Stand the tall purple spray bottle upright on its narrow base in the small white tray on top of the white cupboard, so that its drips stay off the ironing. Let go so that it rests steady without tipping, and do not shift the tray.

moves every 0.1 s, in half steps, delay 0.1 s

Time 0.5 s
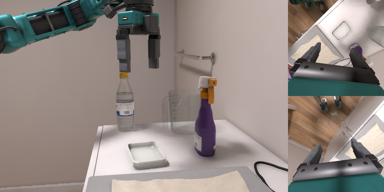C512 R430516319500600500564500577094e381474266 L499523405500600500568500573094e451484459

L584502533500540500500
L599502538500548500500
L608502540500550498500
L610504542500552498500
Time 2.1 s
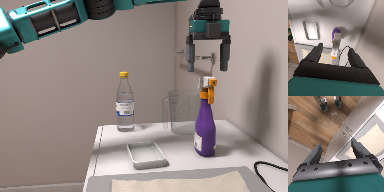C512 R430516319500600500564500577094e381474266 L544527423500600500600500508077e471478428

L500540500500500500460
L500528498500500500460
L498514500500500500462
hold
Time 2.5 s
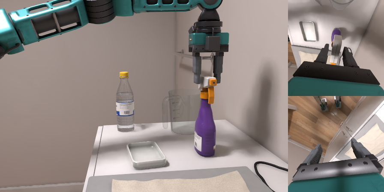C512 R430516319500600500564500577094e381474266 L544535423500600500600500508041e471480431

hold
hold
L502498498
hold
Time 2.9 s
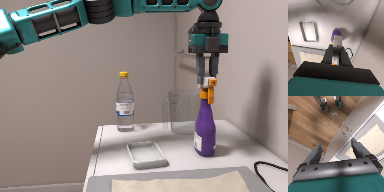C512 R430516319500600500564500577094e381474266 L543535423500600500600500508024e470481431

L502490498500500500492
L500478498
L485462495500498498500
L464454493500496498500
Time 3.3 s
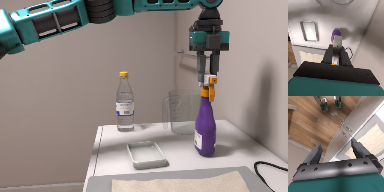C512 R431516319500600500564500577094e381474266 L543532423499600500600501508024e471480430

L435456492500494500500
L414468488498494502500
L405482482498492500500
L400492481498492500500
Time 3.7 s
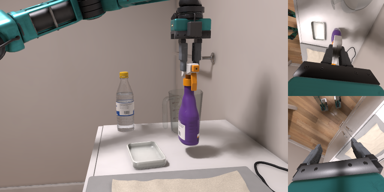C512 R430516319500600500564500577094e381474266 L528525420500600501599500512024e462477444

L415496484498494500500
L445496488498496502500
L468496494498496502500
L475496497
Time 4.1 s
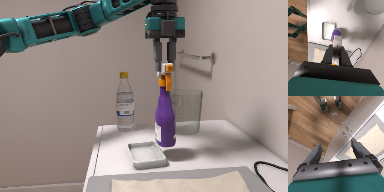C512 R430516319500600500564500577094e381474266 L513525417500600500599500517024e455488457

L475496497500498500500
L475498497500498500500
L478496492
L478494490500500500500e493500507
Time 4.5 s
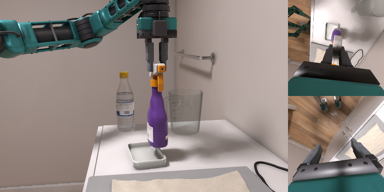C512 R430516319500600500564500577094e381474266 L508525416500600500598500518024e455498458

L473496495500498500500e475466519
L467496500500496498500e464456525
L465496501500496500500e467462521
L477496498
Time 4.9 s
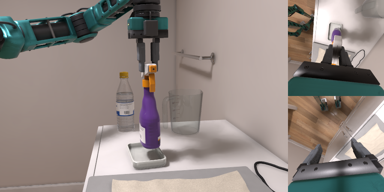C512 R430516319500600500564500577094e381474266 L502525415500600500598500520024e451493461

L493496497
hold
hold
L500506500500498498500
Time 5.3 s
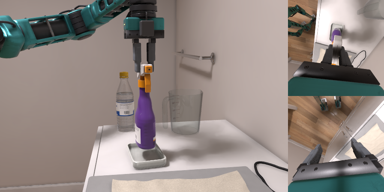C512 R430516319500600500564500577094e381474266 L500525415499600500598501520024e449491462

L500518500
L498526500500498500500
L498528500
L498524500
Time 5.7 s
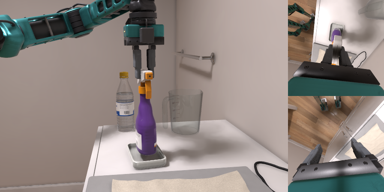C512 R430516319500600500564500577094e381474266 L500530415500600500598500522024e447489463

L498518500
L498510500
L498504500
hold
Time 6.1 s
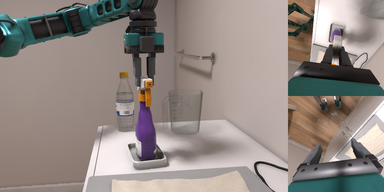C512 R430516319500600500564500577094e381474266 L500534415500600500598500522024e446488464

hold
hold
L500502500500500500510
L500502500500500500509
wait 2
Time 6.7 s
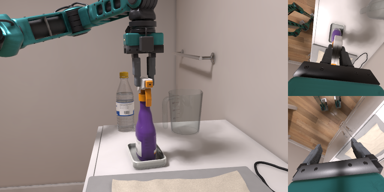C512 R430516319500600500564500577094e381474266 L500534415500600500598500522033e446488464

hold
hold
L500492500500500500540
L500478500500500500540
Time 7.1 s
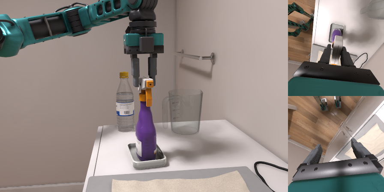C512 R430516319500600500564500577094e381474266 L500534415500600500598500522033e446488464

L498456498500500500540
L492434500500500500540e503484493
L477420498500500502540e485446495
L458416496500500500532e462416495
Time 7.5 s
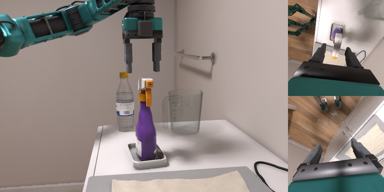C512 R430516319500600500564500577094e381474266 L499523415500600500598500522067e447488463

L452428493500500500500e450414495
L458448494e456432494
L475470497e471460496
L490488500
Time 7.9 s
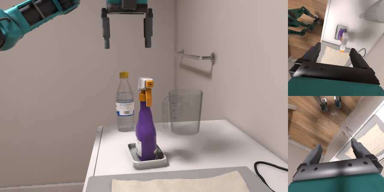C512 R430516319500600500564500577094e381474266 L490509413500600500598500522094e438471462

hold
hold
hold
hold
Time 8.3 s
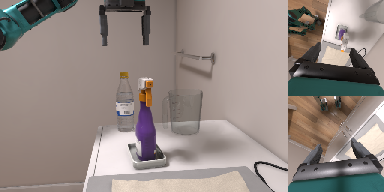C512 R430516319500600500564500577094e381474266 L489508413500600500598500522094e436469462

hold
hold
hold
hold
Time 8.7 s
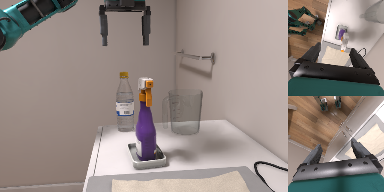C512 R430516319500600500564500577094e381474266 L489508413500600500598500522094e436469462

done
